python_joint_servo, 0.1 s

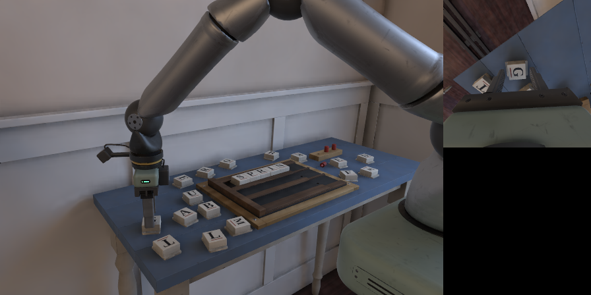R joints -46 49 -6 88 6 43 -26, 474 392 834, 0 0 -100, 89 -45 0, 54. Torso joints 521. Base. Camera -154 639 1212, 78 -55 -31, -57 -82 1
arm.servo_j([-0.800, 0.854, -0.097, 1.535, 0.107, 0.758, -0.445])
arm.gripper.move(0.054)
torso.move(0.521)
base.move(0.000, 0.000, 0.000)

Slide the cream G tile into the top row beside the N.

arm.servo_j([-0.796, 0.873, -0.092, 1.535, 0.105, 0.737, -0.453])
